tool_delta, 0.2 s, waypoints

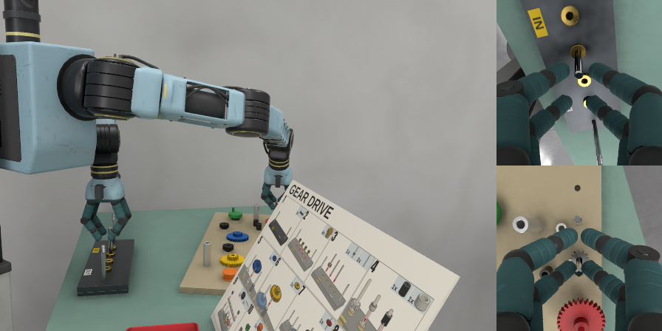R 100 333 1246, 3 93 37, 100 0 -8, 2, tips 19 -9 130, 19 9 130, -19 10 131, -19 -11 131. L -318 336 935, 2 100 1, 100 -2 -1, 17, tips 19 16 131, 19 -17 131, -19 -15 131, -19 15 130. Base. Camera 424, 1 17 98, 100 -3 0

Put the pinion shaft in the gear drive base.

R500500500500500499498t500509496i500487494m500484493r500515493 L501501468500500500501t500500500i500501500m500500500r500501501 B500500500
